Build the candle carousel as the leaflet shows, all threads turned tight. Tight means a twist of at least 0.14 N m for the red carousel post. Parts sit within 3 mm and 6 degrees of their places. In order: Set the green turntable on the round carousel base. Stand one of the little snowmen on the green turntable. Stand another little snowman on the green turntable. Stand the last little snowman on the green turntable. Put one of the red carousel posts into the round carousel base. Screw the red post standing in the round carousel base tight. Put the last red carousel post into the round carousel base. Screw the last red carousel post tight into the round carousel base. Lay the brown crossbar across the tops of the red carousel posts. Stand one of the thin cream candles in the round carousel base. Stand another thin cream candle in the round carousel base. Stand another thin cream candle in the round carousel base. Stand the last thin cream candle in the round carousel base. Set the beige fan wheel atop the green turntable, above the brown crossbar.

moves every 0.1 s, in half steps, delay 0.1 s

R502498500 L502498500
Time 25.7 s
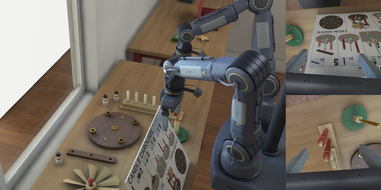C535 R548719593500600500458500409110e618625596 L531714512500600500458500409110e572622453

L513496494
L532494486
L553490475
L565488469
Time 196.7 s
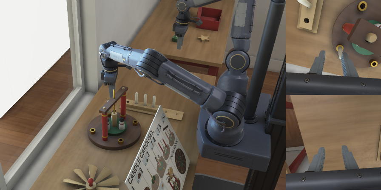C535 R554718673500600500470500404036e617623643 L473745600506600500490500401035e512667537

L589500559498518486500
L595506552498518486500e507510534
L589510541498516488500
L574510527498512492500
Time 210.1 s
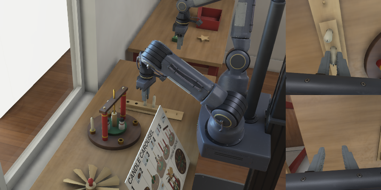C535 R554718673500600500470500404036e617622643 L510762613500600500447500415013e517663546

L500454494e504482482
L496440480e505472466
L489444456e503466450
L479458428e501464432
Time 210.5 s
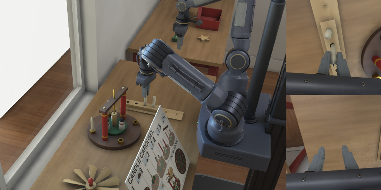C535 R554719673500600500470500404036e617623643 L510755612500600500447500415013e518659543

L474474404e501466416
L472484392e504470408
L474484392e510472410
L476486392e515474412
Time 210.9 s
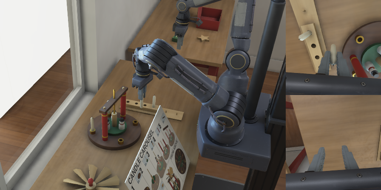C535 R554718673500600500470500404036e617622643 L505748594500600500447501415013e518652526

L476488390e519476414
L472494394e521482420
L466498393500498500500e521488426
L456504397e517498432
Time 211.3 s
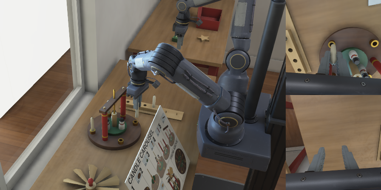C535 R554718673500600500470500404036e617622643 L499746572500600500447501415013e522647509

L450508405e511504444
L443514411e503512452
L445520421e497518462
L461528447e490522478
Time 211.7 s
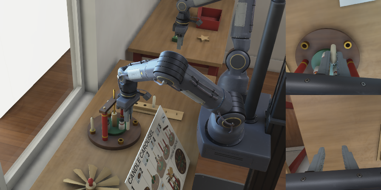C535 R554718673500600500470500404036e617622643 L489748552501600501448501415013e525647496

L480532474e486520494
L494520490e490512500
L500506498
hold
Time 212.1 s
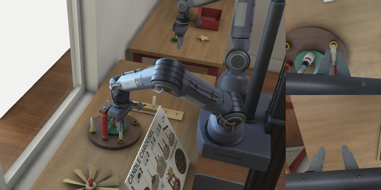C535 R554718673500600500470500404036e617622643 L483754544501600500448501415013e523651493

hold
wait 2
L502498502
hold
hold
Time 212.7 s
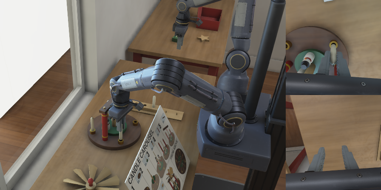C535 R554718673500600500470500404036e617622643 L483754545500600500448501415013e523651493

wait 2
L502500498
L502502496
L502504496
L502504498
L502506500
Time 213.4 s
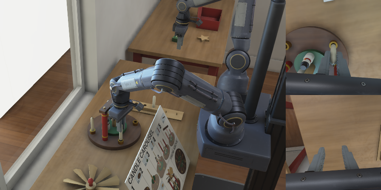C535 R554718673500600500470500404036e617622643 L483754544500600500448501415013e523651493

L502508500
L502510500
L500510500
L502510500
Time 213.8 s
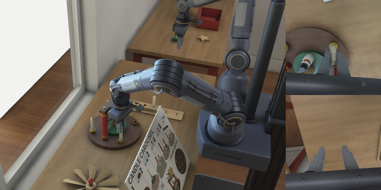C535 R554718673500600500470500404036e617622643 L483756544500600500448501415013e522652493

L502510498
L502510498
L502510498
L502508500
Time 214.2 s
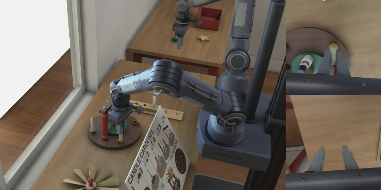C535 R554718673500600500470500404036e617622643 L483758544500600500447501415013e521653493

L502508500
hold
L502506498
L502498498
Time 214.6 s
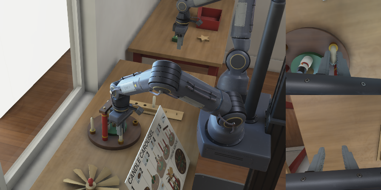C535 R554718673500600500470500404036e617622643 L483759544500600500448500415013e521654494

hold
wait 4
L502498500500500500521
hold
hold
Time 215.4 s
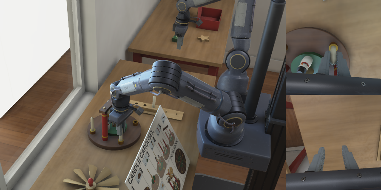C535 R554718673500600500470500404036e617623643 L483759544500600501448501415013e521653494

hold
hold
hold
hold
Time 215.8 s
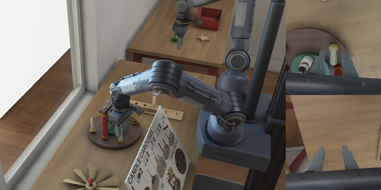C535 R554718673500600500470500404036e617622643 L483759544500600501448501415034e521653494

hold
L502474500
L504448504
L508430514498496502500
L516428528498494500500
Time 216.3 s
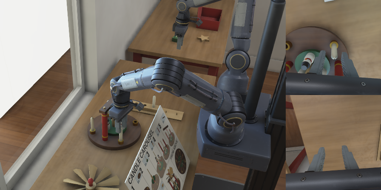C535 R554718673500600500470500404036e617622643 L484752545500600501448501415034e523651493

L529436552500492500500
L543454575500490500500
L553478589500490500500e493492548
L556498593500490500500e483502556
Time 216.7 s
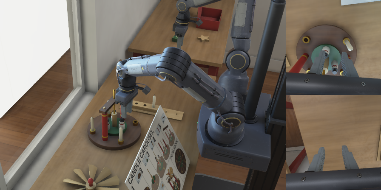C535 R554718673500600500470500404036e617622643 L490741557500600500453500412034e527644498

L558512595500490500500e481508564
L558512595500490500500e483508570
L558512595500490500500
L558512595500490500500
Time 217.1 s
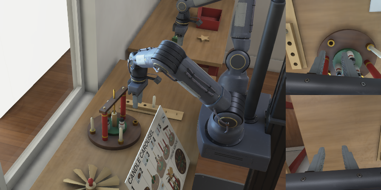C535 R554718673500600500470500404036e617623643 L502743577500600499460499408034e524645511

L556514595500490500500
L556512593502490500500
L555510589502490500500e499518578
L551510581502492500500e501520572
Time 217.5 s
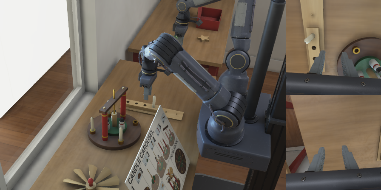C535 R554718673500600500470500404036e617622643 L513746597500600499467499406034e523647529

L543510567500494500500
L529506544500496500500
L516502524
L506498506502498500500
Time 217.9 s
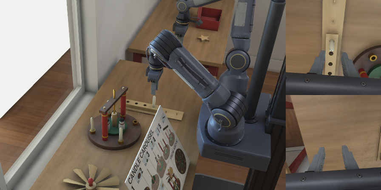C535 R554718673500600500470500404036e617622643 L521748610500600499471499404034e524650542

hold
hold
L500500498
hold
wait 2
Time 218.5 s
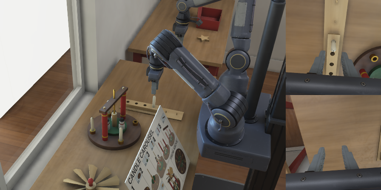C535 R554718673500600500470500404036e617622643 L521748610500600500471500404034e524650542

hold
L500498496
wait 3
L502518498
L502536498
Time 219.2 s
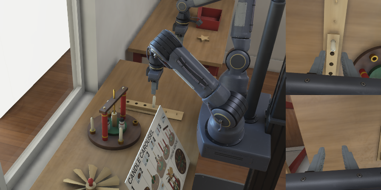C535 R554718673500600500470500404036e617622643 L521748610500600500471500404034e524650542

L502550498
L502552498
L502546498
L502536498
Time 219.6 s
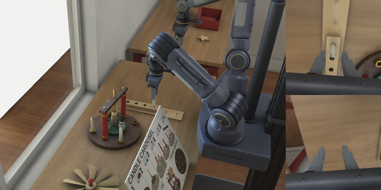C535 R554718673500600500470500404036e617622643 L521757610500600500472500404034e522654545

L502518498
L502506498
hold
hold
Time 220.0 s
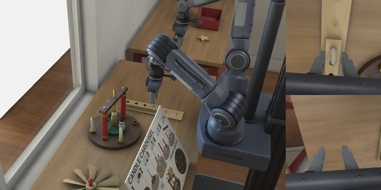C535 R554718673500600500470500404036e617622643 L521762610500600500471500404034e521656547

L502498498500500500475
hold
hold
hold
hold
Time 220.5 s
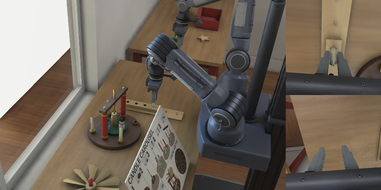C535 R554718673500600500470500404036e617622643 L521762610500600499471499404014e521656547

hold
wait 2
L500478498e498494486
L498456494502502500500
L490444480502504500500
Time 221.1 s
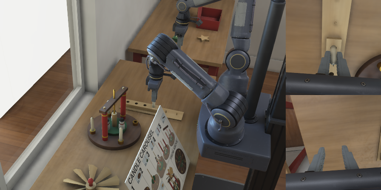C535 R554719673500600500470500404036e617622643 L521759610500600500471500404013e521656547

L479446462500508500500
L459464437500512500500
L445484419500518500500
L440496407500520500500e483498418
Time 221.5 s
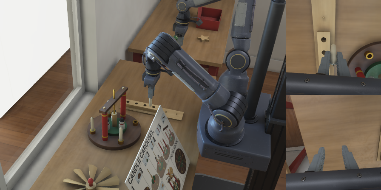C535 R554718673500600500470500404036e617622643 L515751601500600501465500406013e522650537

L440496407500520500500
L443498411500518500500
L449500421500518500500
L463512443498514500500
